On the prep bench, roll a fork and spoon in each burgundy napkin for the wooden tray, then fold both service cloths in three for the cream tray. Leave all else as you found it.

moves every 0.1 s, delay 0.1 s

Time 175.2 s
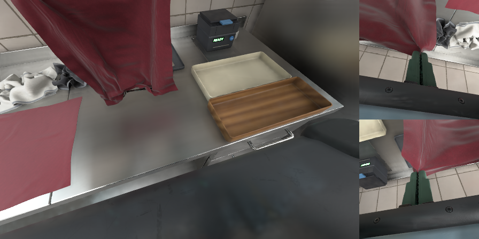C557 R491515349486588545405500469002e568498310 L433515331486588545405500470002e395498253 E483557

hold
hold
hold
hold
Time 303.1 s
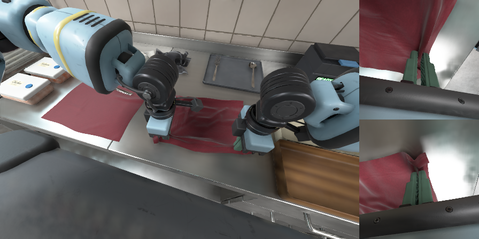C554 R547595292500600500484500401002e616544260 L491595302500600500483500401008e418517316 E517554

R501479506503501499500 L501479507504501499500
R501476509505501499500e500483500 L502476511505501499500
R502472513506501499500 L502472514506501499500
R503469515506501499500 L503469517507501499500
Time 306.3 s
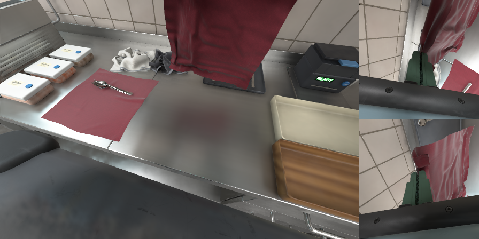C554 R558515349519574564479567429002e598506265 L504515365520574564478567429002e423500309 E517554

hold
hold
hold
hold
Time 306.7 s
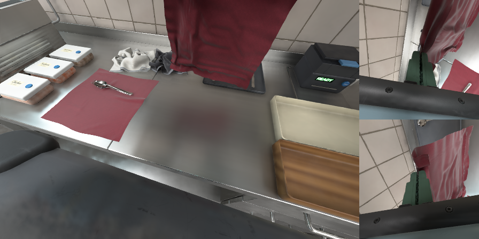C554 R558515349519574564479567429002e598506264 L504515365520574564478567429002e423500309 E517554

hold
hold
hold
hold
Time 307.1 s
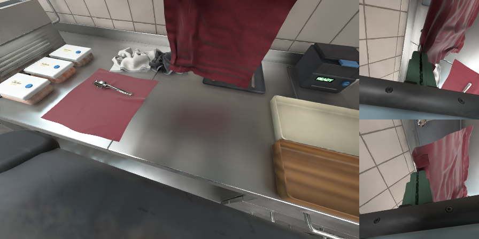C554 R558515349519574564479567429002e598506264 L504515365520574564478567429002e423500309 E517554

R501504503 L501504503
R501509507499500500500 L501509506
R501512508 L501512508499500500500
R500512507499500501500 L501512507
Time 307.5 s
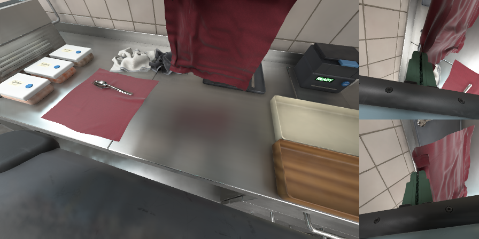C554 R559517350519575564479566428002e598507265 L504517366520575564478567429002e423501310 E517554

R500512505499500501500e501503501 L501512505499500500500
R500512504 L501512504499500501500
R500512502499500500500 L500513503499500501500
R500514501498500501500 L499514501499500500500
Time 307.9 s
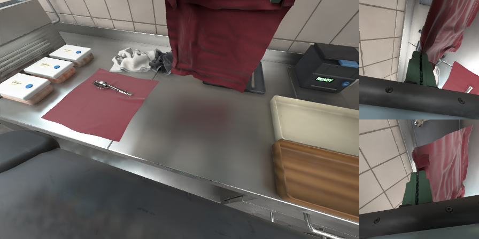C554 R559522352519576563478565428002e598509266 L504522369519576562478565428002e423503311 E517554

R499514499498500501500 L498514498498500500500
R497514495497500501500 L498514495497500501500
R497513489496500501500 L497513489496500502500
R496513484496500501500 L495513484496500501500
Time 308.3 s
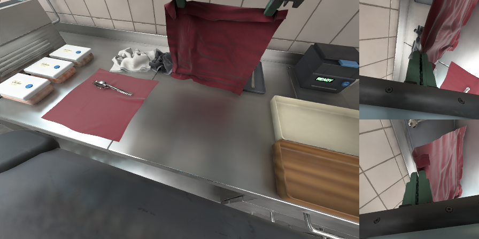C554 R558528352518578560477563426002e599512267 L504528368519577561478563426002e422506312 E517554

R495514480496500501500 L494513481496500501500
R494515478495500501500 L494514479495500501500
R494517478495500501500 L494516478494500502500
R494518478494500502500e507505497 L493518478494500502500
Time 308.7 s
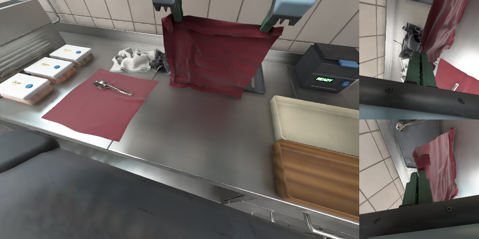C554 R556535343517582555476557422002e602514266 L501535360517582555476558422002e418507312 E517554

R493520477493500502500e506504497 L493520477493500502500e492503499
R493521476492500502500 L493522476492500503500e493502499
R493523475491500502500 L493523476492500503500
R493524475491500503500 L493525475492500502500
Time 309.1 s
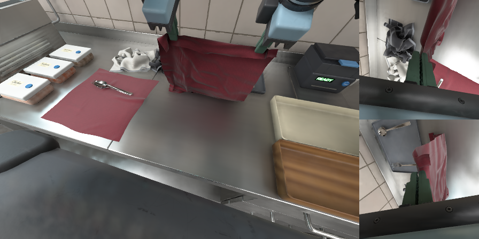C554 R553544333514587547475549416002e605516265 L498543350514587546475549416002e415509312 E517554

R493525474492500503500 L492525474492500502500
R493525473492500502500 L492524474492500503500
R492526473492500502500 L492525473492500503500
R492525474492500502500 L492525474492500502500
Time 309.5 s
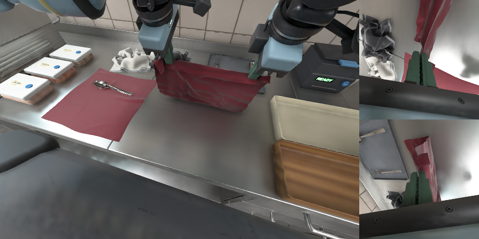C554 R550553323511592537473539412002e608522264 L495553340512592537473539412002e412512312 E517554

R493525474492500502500 L493525474492500502500
R493524474492500502500e505509499 L493524475492500502500e496505500
R493524475493500502500 L493524475493500502500
R493524475493500502500 L492524475494500502500
